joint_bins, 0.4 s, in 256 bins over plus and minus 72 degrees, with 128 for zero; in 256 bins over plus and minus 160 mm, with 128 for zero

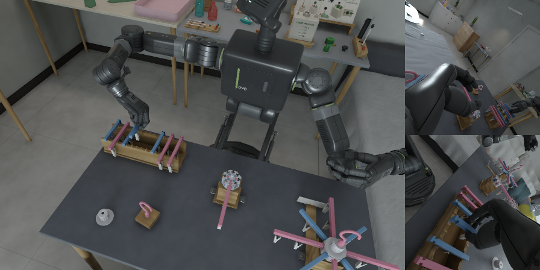R joints 114 82 -98 102 127 -77 -81, 426 -350 147, 18 2 -98, -11 99 0, 7, tips 15 35 124, 24 56 126, 6 56 125, -10 40 59, -21 40 53. L joints 47 35 27 102 99 -95 52, 464 302 332, -9 -98 -19, -100 10 -1, 23, tips 15 -28 124, 23 -66 125, 6 -66 125, -10 -40 66, -21 -39 59. Torso joints 172. Base. Camera 1001 114 861, -64 -23 -73, -39 92 6

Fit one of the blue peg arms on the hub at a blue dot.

145 115 127 136 125 137 165 0 128 128 128 128 128 128 128 128 128 128 129 127 128 129 127 129 129 128 128 129 128 129 62 128 128 128 128 128 128 128 128 128 128 128 128 128 128 128 125 128 128 128
